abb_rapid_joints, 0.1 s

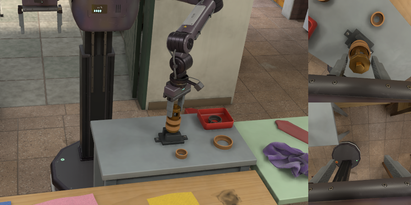R joints -16 146 33 100 -82 53 129, 448 -284 439, 0 0 -100, 0 -100 0, 110. L joints 100 31 -114 79 -73 12 -7, 559 193 138, 0 0 -100, 57 -82 0, 53. Torso joints 802. Base. Camera 1930 -336 1094, -80 26 -53, 26 96 8
T_ROB_R: MoveAbsJ [-16.2,146.4,32.9,99.9,-81.8,52.8,129.4], vmax, fine, tool0;
T_ROB_R: g_MoveTo 110.0;
T_ROB_L: MoveAbsJ [99.8,31.0,-113.9,79.4,-72.7,11.7,-6.6], vmax, fine, tool0;
T_ROB_L: g_MoveTo 53.1;
Set_torso [802.1];
Set_base [0.0,0.0,0.0];

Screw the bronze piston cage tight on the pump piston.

T_ROB_R: MoveAbsJ [-16.3,146.3,32.9,100.0,-81.7,52.7,129.5], vmax, fine, tool0;
T_ROB_L: MoveAbsJ [100.3,30.9,-114.7,79.7,-72.1,12.1,20.8], vmax, fine, tool0;
Set_base [0.0,0.1,0.0];
